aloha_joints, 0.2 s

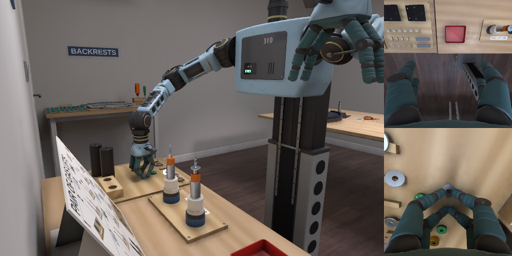R joints 50 57 -85 89 68 -62 21, 432 -311 16, 0 1 -100, 96 27 0, 9, tips 19 -12 132, 19 14 131, -19 6 130, -19 -5 130. L joints -37 87 67 126 106 -115 127, 320 371 412, 0 0 -100, 0 -100 0, 112, tips 19 66 131, 19 -66 131, -19 -66 131, -19 66 131. Torso joints 775. Base. Camera 758 632 416, -50 -84 -21, -86 51 0
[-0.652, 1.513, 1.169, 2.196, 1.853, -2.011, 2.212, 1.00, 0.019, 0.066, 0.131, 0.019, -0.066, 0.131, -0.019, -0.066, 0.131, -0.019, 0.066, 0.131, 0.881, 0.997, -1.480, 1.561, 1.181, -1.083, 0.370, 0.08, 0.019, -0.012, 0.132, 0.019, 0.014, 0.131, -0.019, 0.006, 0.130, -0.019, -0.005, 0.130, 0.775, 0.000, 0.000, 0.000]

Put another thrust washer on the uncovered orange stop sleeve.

[-0.652, 1.515, 1.169, 2.195, 1.853, -2.011, 2.212, 1.00, 0.019, 0.066, 0.131, 0.019, -0.066, 0.131, -0.019, -0.066, 0.131, -0.019, 0.066, 0.131, 0.886, 0.998, -1.483, 1.568, 1.178, -1.089, 0.379, 0.00, 0.019, 0.002, 0.126, 0.019, -0.005, 0.123, -0.019, -0.008, 0.123, -0.019, 0.008, 0.123, 0.774, 0.000, 0.000, 0.000]
